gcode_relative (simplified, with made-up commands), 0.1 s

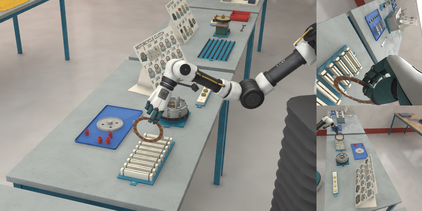R 633 -244 195, 35 -24 -90, 41 91 -8, 0, tips 15 40 123, 23 54 125, 6 53 125, -10 42 56, -22 41 51. Base. Camera 890 1239 1054, -16 -87 -47, -98 18 1

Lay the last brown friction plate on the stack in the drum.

G91 G1 X-4.0 Y-9.0 Z7.4 A-3.3 B-0.3 C2.2 S0.2
